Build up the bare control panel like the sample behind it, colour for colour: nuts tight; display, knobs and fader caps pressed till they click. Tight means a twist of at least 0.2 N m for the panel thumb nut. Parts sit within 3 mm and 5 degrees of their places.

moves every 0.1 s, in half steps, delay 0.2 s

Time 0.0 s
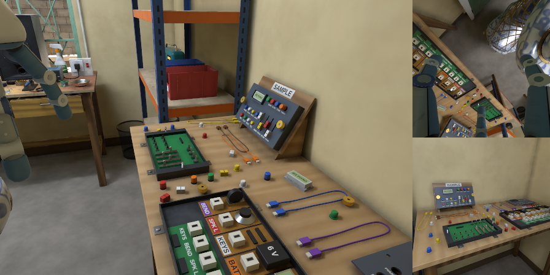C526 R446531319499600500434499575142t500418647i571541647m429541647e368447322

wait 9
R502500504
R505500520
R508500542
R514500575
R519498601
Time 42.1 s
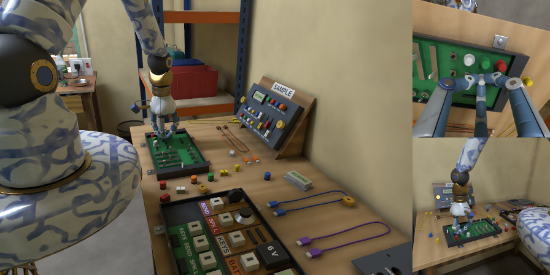C526 R465597459500600500501500600010t500488646i511507646m489506646e446467419

Rt500499500i501500500m499500500
Rt500499500i501501500m499501500
Rt500498500i501501500m498501500
Rt500498500i502501500m498501500
Rt500498500i502501500
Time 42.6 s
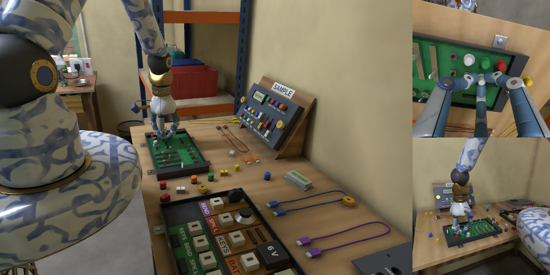C526 R466597459500600500501500600014t500485646i514508646m487507646e446467419

hold
R500496500t500497500i502501500m498502500
R500478500500502500500i502501500m497502500
R497460508500504500500t500497500
R483460545500512500500
R470470584500520500500t500499501
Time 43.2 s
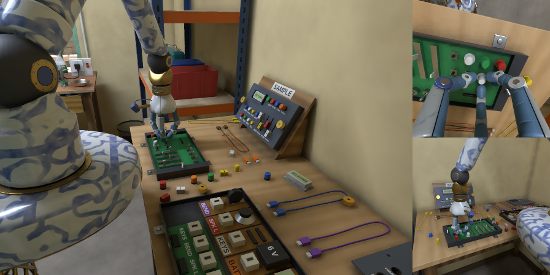C526 R466596460500600500502500600020t500482646i516509646m484509646e445466418

R461488603498524501500e458540543
R462504600500526500500e463554549
R476524568502526499500e478550538
R490536531503522501500e490538526
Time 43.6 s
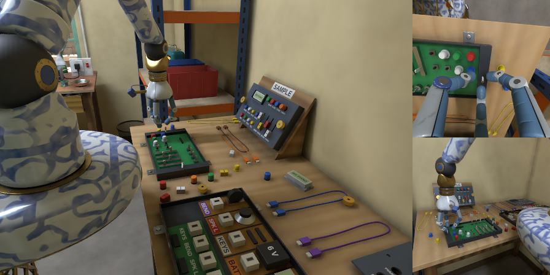C526 R460589475500600499515501599023t500480647i517509646m483510646e438469422

R497526508503514501500e497520512
hold
hold
hold
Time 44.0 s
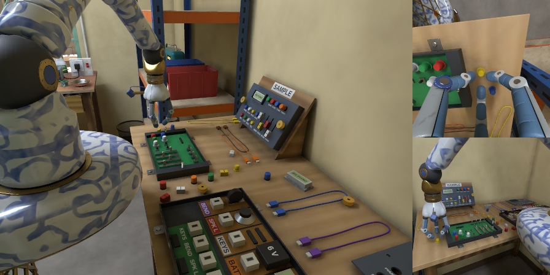C526 R457595484500600500530500595023t500480647i517509646m483510646e435477428

R502514499
R502526499
R503530501
R500528500t500504500i498499501m502499501
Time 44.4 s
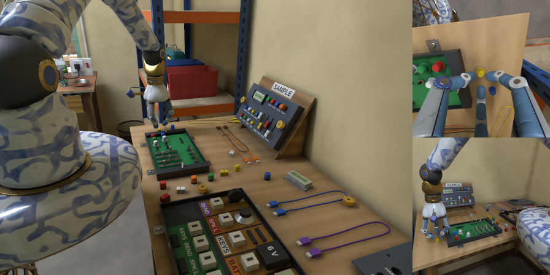C526 R457596484500600500530500595023t500480647i517509646m483510646e435478428

R500516500t500506500i497498501m504498501
Ri496498500m504498500
Rt500505500i495497500m505497500
Rt500503498i496498498m504497498
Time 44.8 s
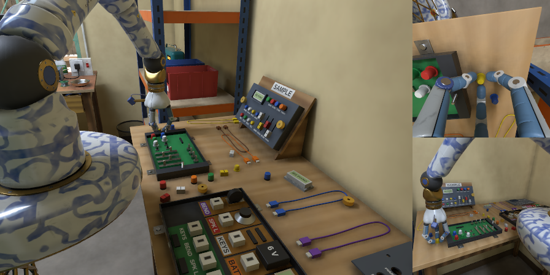C526 R457602485500600500530500595019t500483647i516509647m484509647e436481430

R500500500t500507496i491495495m509495495
Rt500510494i487493492m513492492
Rt500510495i487493492m513493492
R500496500
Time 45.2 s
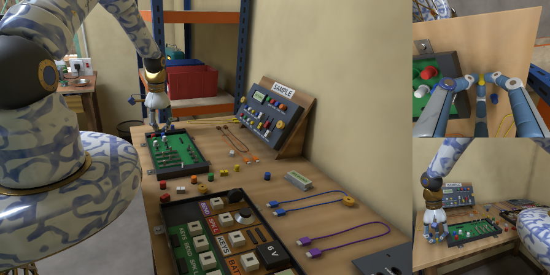C526 R457602485500600500530500595011t500487646i512507646m488507646e436482430

R499482498i488493493
R502464495
R509444476500494500500
R516436453500488500500
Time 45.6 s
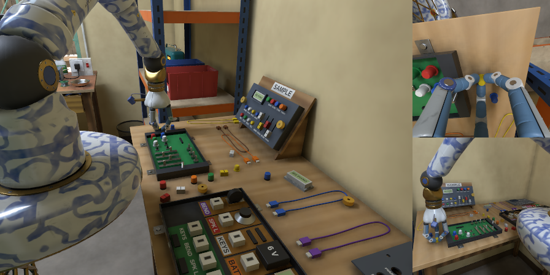C526 R457600485500600500530500595010t500488646i512506646m488506646e436480430

R527458424500482500500
R536486400497480499500
R539500397497480499500
R534504406498478501500
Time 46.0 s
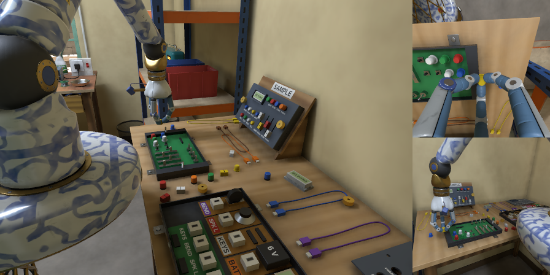C526 R460589475500600501522499597010t500488646i512506646m488506646e438469421

R525514434498478501500
R512522464498480501500
R505516487
hold
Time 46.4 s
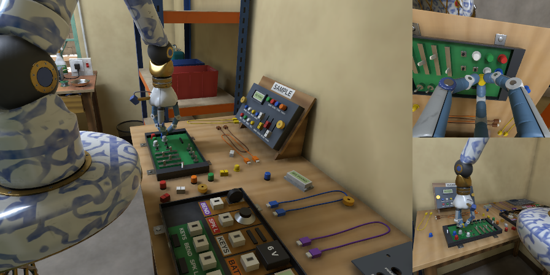C526 R467590455500600500506500600010t500488646i512506646m488506646e445462413

R500500500499500498500
hold
R500500500500500500500
hold
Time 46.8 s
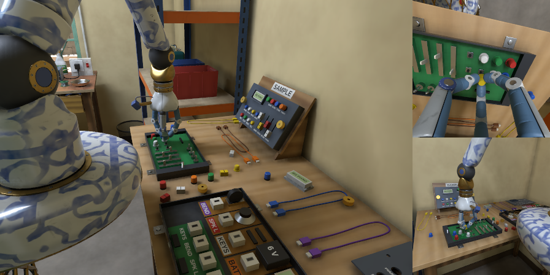C526 R468592453500600500501500600010t500488646i512506646m488506646e447462413

hold
R497506497
R496514495
R498518496
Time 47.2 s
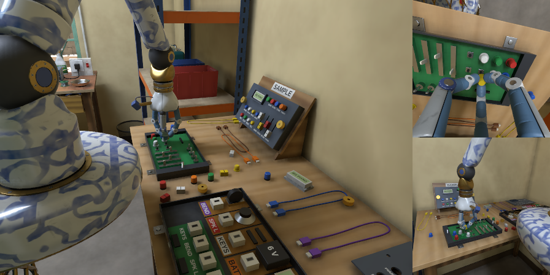C526 R468593453500600500501500600010t500488646i512506646m488506646e447462413

R499516498
R500512500
R500510500
R500506500
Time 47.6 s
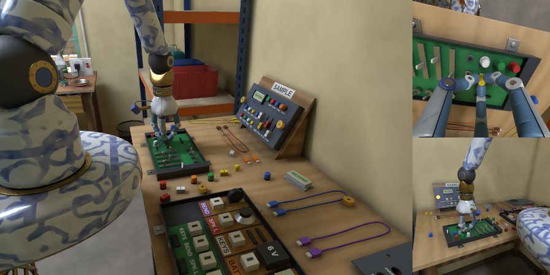C526 R467596453500600500501500600010t500488646i512506646m488506646e447464415

hold
hold
R502500499t500507497i491495495m510495495
Rt500502499i497498498m503498498
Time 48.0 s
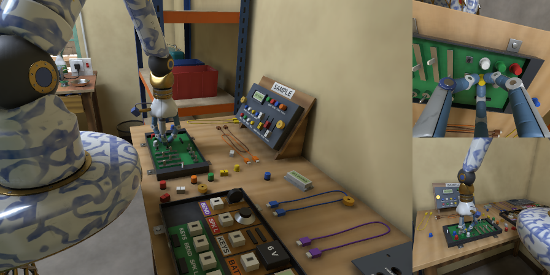C526 R467597453500600500501500600010t500488646i512506646m488506646e448465416

Rt500499500i501500500m499500500
Rt500499500i501501500m499501500
Rt500498500i501501500m499501500
Rt500498500i502501500m498501500
Rt500498500i502501500m498501500
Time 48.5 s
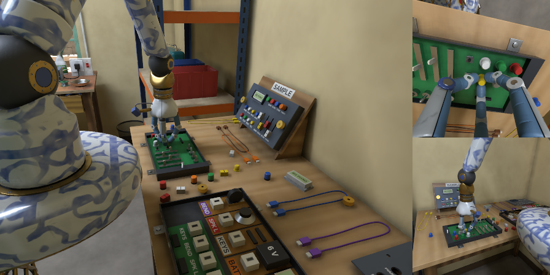C526 R468598453500600500501500600013t500486646i513507646m487507646e448465416

Rt500498500
R500496500t500497500i502501500m498501500
R500480500t500497500i502502500m498501500
R506462495
R537460479t500498501i501501501m499501501e507474473
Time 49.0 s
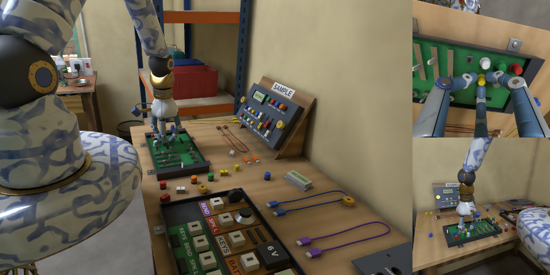C526 R468597453500600500501500600019t500483646i515508646m485508646e448465416

R572468461e528480470
R596482450
R608494443
R612498441
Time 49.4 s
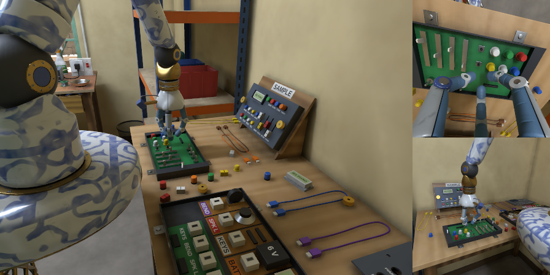C526 R475590448500600500501500600023t500480647i517510647m483510647e450460410

R612500441
R609500440
R609500440
R604504444
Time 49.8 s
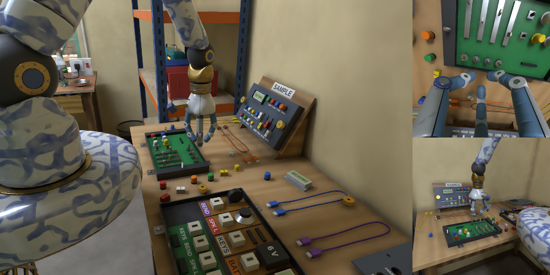C526 R499589436499600500501500600024t500480647i517510647m483510647e464461403

R592512450
R559524469
R525534487
R505524498
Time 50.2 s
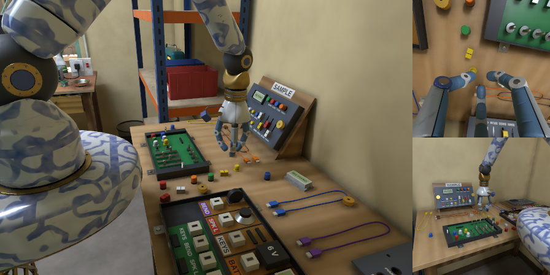C526 R521590424499600500501500600024t500480647i517510647m483510647e477465396

hold
hold
hold
hold
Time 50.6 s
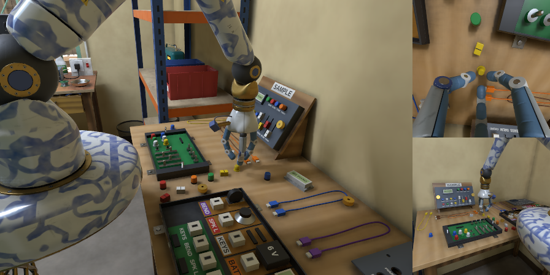C526 R525595422499600500501500600024t500480647i517510647m483510647e481469396

R496512500
R493524499
R493530499
R497528499t500504500i497498500m503498500
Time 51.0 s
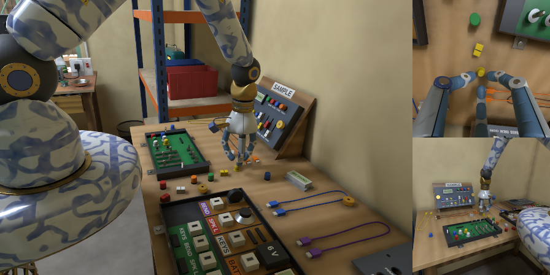C526 R524597422500600500501500600024t500480647i517510647m483510647e481469397

R499516498t500506500i495497500m505497500
R500506500t500506500m505497500
Rt500502499i498499499m502499499
Rt500505498i494497497m506496497
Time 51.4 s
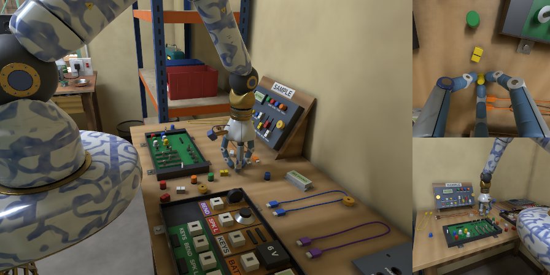C526 R524601422500600500501500600016t500484647i514508647m486508647e483472398

Rt500509496i489494494m511494494
R499496498t500511495i486492492m514492492
R499478498
R495458502
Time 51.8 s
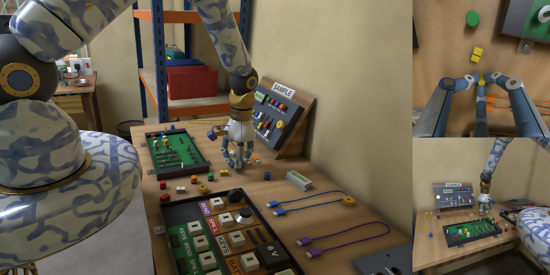C526 R524602422500600500501500600010t500487646i512507646m489506646e483473398

R470444511
R441442520e440450503
R409462532
R389488541
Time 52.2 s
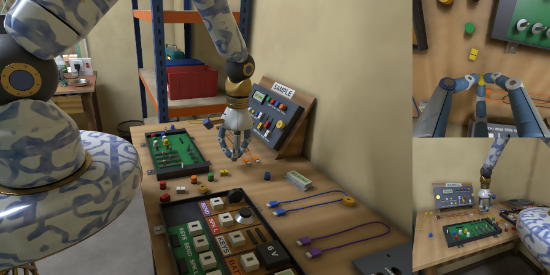C526 R519592423500600500501500600010t500487646i511507646m489506646e478467397

R382500544
R381500542
R381498542
R381500542
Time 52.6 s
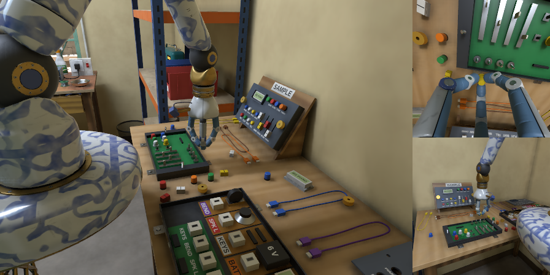C526 R495589432500600500502500600010t500487646i511507646m489506646e464459401

R385502543
R396504536
R426514525
R460522514
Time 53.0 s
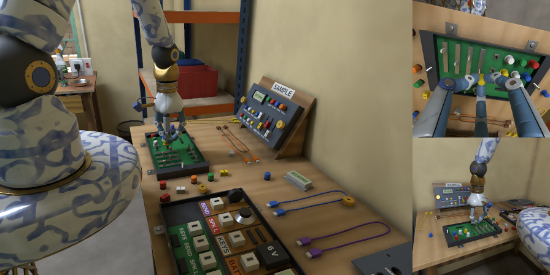C526 R470589441501600500501500600010t500487646i511507646m489506646e449456406

R485516507
hold
hold
hold
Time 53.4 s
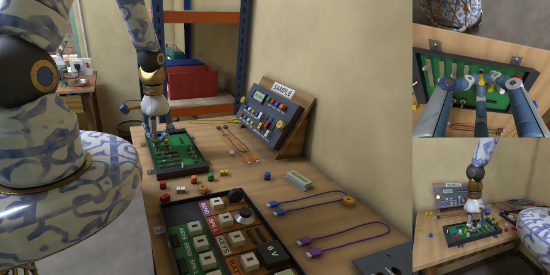C526 R462593444500600500502500600010t500487646i511507646m489506646e444458410

R499508498
R498514495
R498516496
R501516497
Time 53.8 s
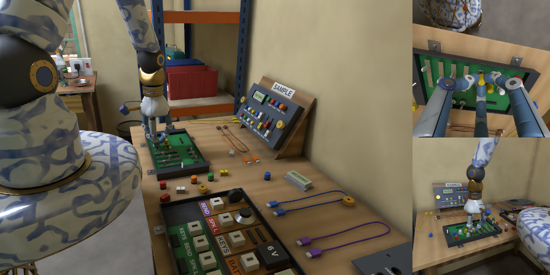C526 R462594444500600500501500600010t500487646i511507646m489506646e444459410

R502514499
R500510500
R500506500
hold
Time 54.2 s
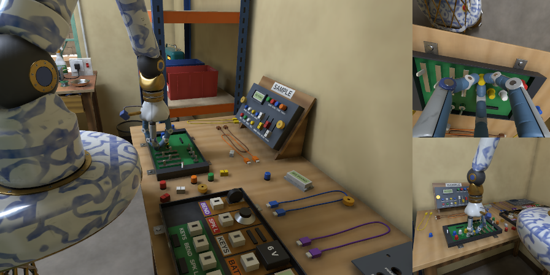C526 R462597443500600500501500600010t500487646i511507646m489506646e445461412

hold
Rt500508496i491494495m510495495
Rt500503499i497498499m503498499
Rt500499500i501500500m499500500
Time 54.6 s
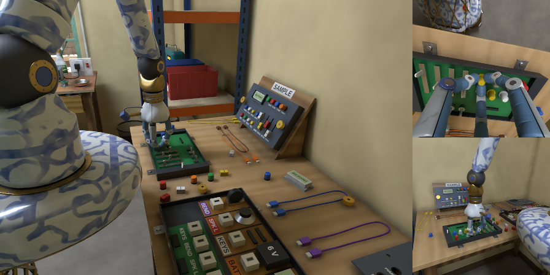C526 R462597443500600500501500600010t500487646i511507646m489506646e446461413

Ri501501500m499500500
Rt500498500i501501500m499501500
Rt500498500i502501500m498501500
Rt500497500i502501500m497502500
hold
Rt500498500
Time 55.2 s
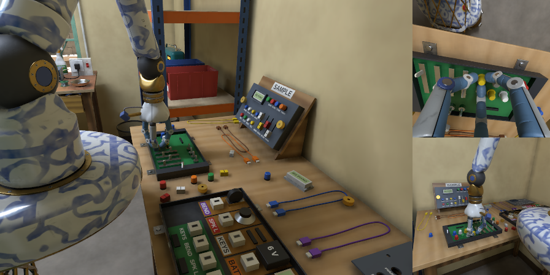C526 R462597443500600500501500600016t500484646i514508646m486508646e446461413

Rt500498500i501501500
R500496500t500498500i502501500m498501500
R500478500t500498500
R501462508
R505460541
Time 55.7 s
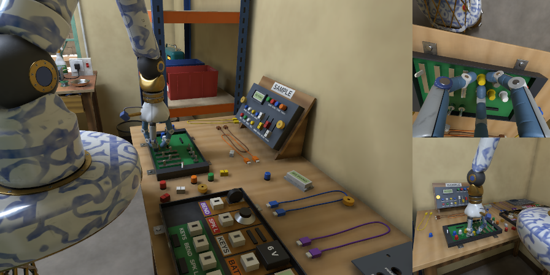C526 R462597443500600500501500600021t500481646i516509646m484509646e446461413

R508468582e481512517
R511482609e485532540
R512494620
R514500625
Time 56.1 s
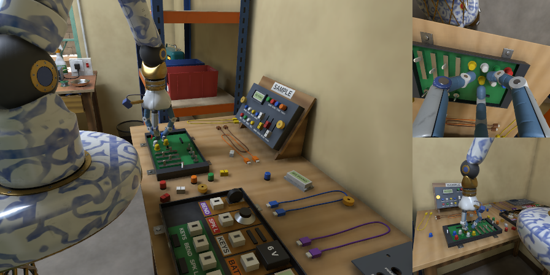C526 R463589453500600500501500600023t500480646i517510646m483510647e442460412

R514502625
R513506617
R512512604
R509526568
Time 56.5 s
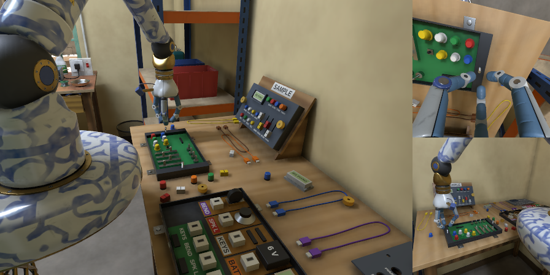C526 R466589480500600499501501600023t500480646i517510646m483510647e442472424

R504536529
R501524508
R501508502
hold
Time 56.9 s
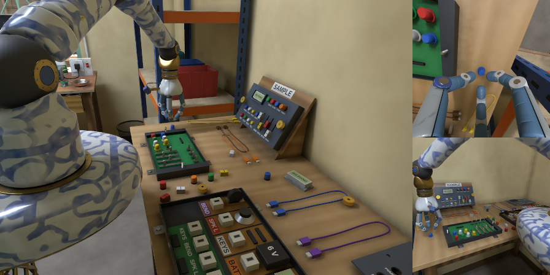C526 R468594495500600499501501600023t500480646i517510646m483510647e444486432

hold
R502512499
R502526499
R502532499
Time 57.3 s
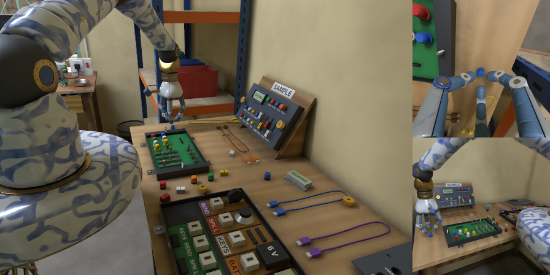C526 R468595495500600500501500600023t500480646i517510646m483510647e444487432

R500530500t500502500i498499500m502499500
R500516500t500505500i496498500m504498500
R500506500500502500500m504498500
Rt500505500i496498500m504498500
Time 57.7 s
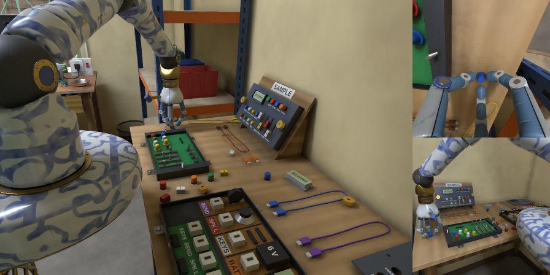C526 R468601495500600500501500600023t500480646i517510646m483510647e445491433

Rt500501500i499500500m501500500
Rt500504498i495497497m506497497
Rt500507496i490494494m510494494
Rt500510495i487492492m513492492
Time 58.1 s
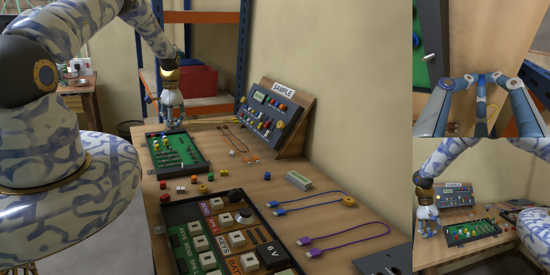C526 R468602495500600500502500600014t500486647i513508647m487508647e445491434

R502496499
R502480499i488493494m512494494
R499460494
R499442472
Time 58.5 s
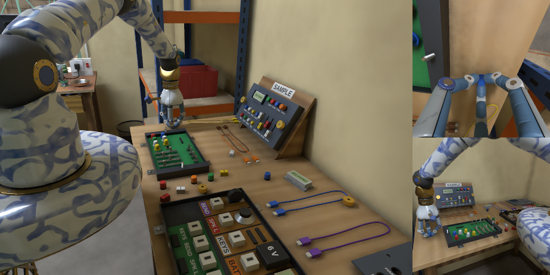C526 R468602495500600500502500600010t500487645i511506645m489506645e445491434

R502436446
R505458412e492420453
R505486388500498500500
R505498379
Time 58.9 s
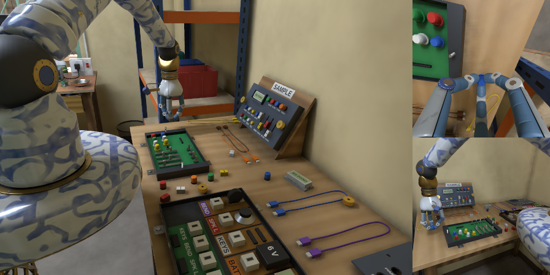C526 R468591489500600500502500600010t500487645i511506646m489507646e444480428

R507500379
R504502382
R503504394
R504514426
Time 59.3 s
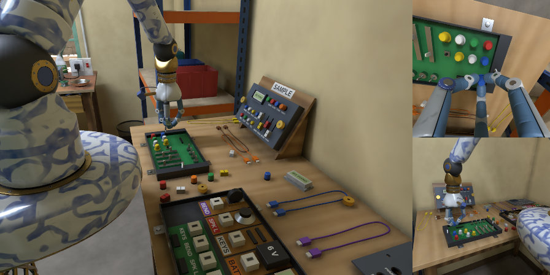C526 R469589464500600501502499600010t500487645i511506646m489507646e445464416

R502522460
R502516484
R500506496
hold
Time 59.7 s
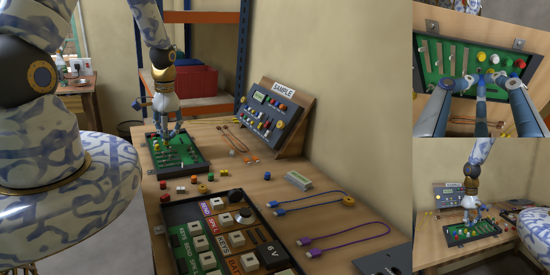C526 R470592447500600501502499600010t500487645i511506646m489507646e448460410

hold
R499508498
R498516496
R499518498
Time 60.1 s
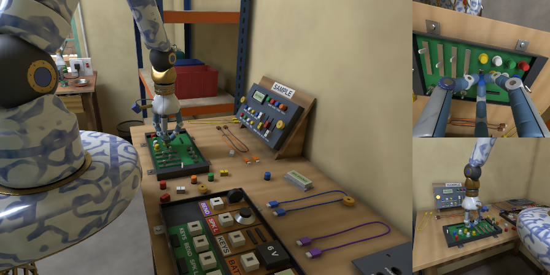C526 R470592447500600500502500600010t500487645i511506646m489507646e448460411

R500516500
R500514500
R500510500
R500506500
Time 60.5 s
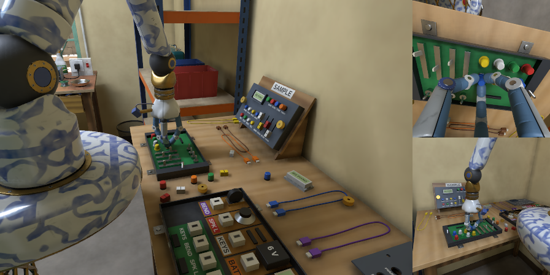C526 R470596446500600500501500600010t500487645i511506646m489507646e449462413

hold
hold
hold
Rt500504498i494497497m506496497
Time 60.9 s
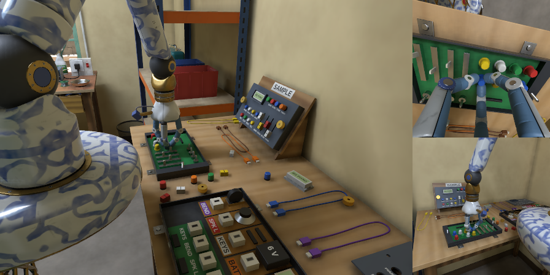C526 R470598446500600500501500600010t500487645i511506646m489507646e450463413

Rt500501500i499500500m501500500
Rt500499500i501500500m499501500
Rt500499500i501501500m499501500
Rt500498499i502501499m498501499
hold
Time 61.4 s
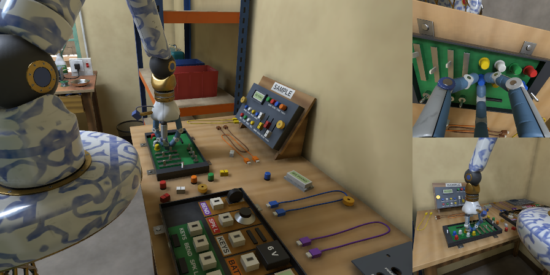C526 R470598446500600500501500600013t500486646i513507646m487507646e450463413

Rt500498500m499501500
Ri502501501m499501501
R502488499t500493501i506504501m494504501
R504466498t500487501i511507501m489506501
